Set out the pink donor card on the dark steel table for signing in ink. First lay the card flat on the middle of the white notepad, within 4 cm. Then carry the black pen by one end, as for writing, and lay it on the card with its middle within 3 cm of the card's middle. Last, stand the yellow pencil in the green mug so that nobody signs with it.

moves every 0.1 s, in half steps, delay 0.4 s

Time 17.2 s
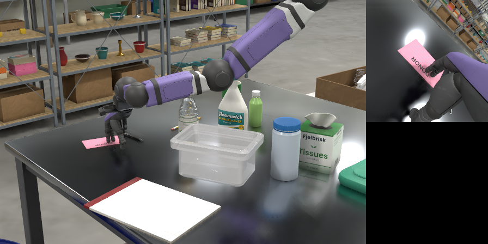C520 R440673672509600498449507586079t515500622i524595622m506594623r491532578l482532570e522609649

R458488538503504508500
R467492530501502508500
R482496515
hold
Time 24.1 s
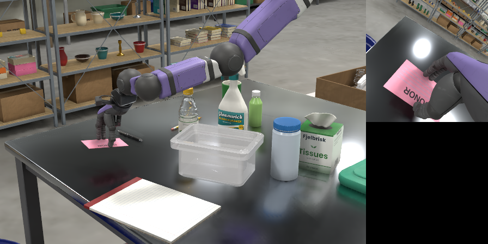C520 R437657636489599492450502586056t514512622i523582623m506583623r492529564l483531556e528594633

R540500405504474501500
R540502405507470497500
R544502405509468493500
R548502406509466491500
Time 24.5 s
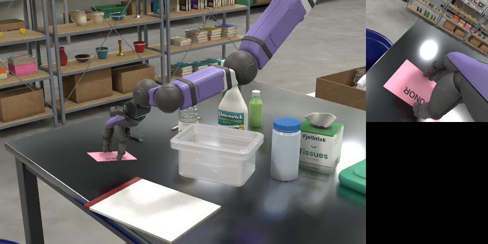C520 R446658615484598489443500582056t514512622i523582623m506583623r492529564l483531556e538598625

R552504411510466489500
R557508415510468489500
R559508418510470489500
R555506429507474491500
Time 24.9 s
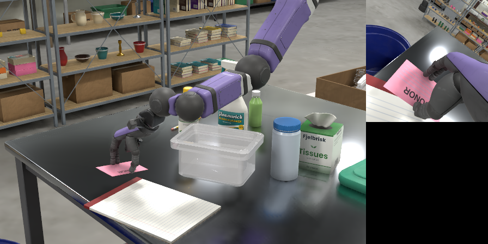C520 R455659595488599491427498568056t514512622i523582623m506583623r492529564l483531556e545599618

R544504446507478493500
R524504471505488495500
hold
hold
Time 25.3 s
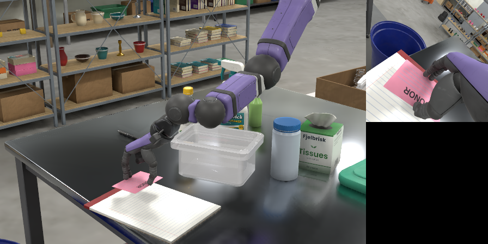C520 R467660577497600496413499549056t514512622i523582623m506583623r492529564l483531556e550597610

R500500500
R502502500
R506516499
R511534496
